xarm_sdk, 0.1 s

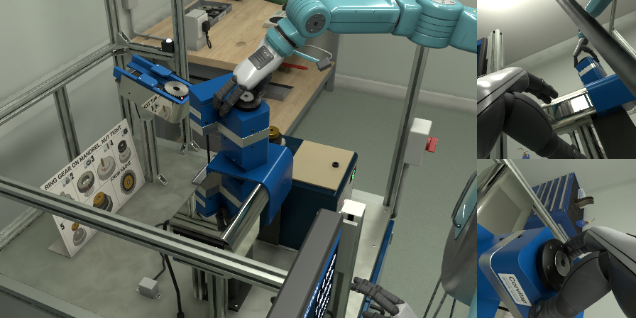R 595 137 520, 48 -10 -87, 18 98 -1, 74, tips 15 2 125, 22 92 126, 4 90 126. L 236 211 228, 97 -13 -21, -24 -23 -94, 91, tips 15 6 124, 21 -100 126, 4 -100 126. Base. Camera 46 883 1030, 48 -66 -58, -81 -59 0
right.set_servo_cartesian([594.8, 137.4, 519.8, -179.4, 29.0, 169.7])
right.set_gripper_position(654)
right.move_thumb(15.5, 2.4, 124.8)
right.move_index(21.8, 92.0, 125.9)
right.move_middle(4.2, 90.4, 125.8)
left.set_servo_cartesian([235.6, 211.5, 227.5, -102.5, -14.6, -94.6])
left.set_gripper_position(804)
left.move_thumb(14.8, 6.1, 124.5)
left.move_index(20.7, -99.5, 125.8)
left.move_middle(4.5, -100.0, 125.6)
base.move(0.0, 0.0, 0.0)

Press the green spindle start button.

right.set_servo_cartesian([594.4, 137.2, 519.9, -179.4, 28.9, 169.7])
right.set_gripper_position(671)
right.move_thumb(14.5, 1.4, 124.8)
right.move_index(21.8, 94.0, 125.9)
right.move_middle(4.2, 92.4, 125.8)
left.set_servo_cartesian([235.3, 211.5, 227.5, -102.5, -14.6, -94.6])
left.set_gripper_position(801)
left.move_thumb(14.7, 6.0, 124.5)
left.move_index(20.7, -100.2, 125.6)
left.move_middle(4.1, -100.1, 125.3)
base.move(0.1, 0.1, 0.0)
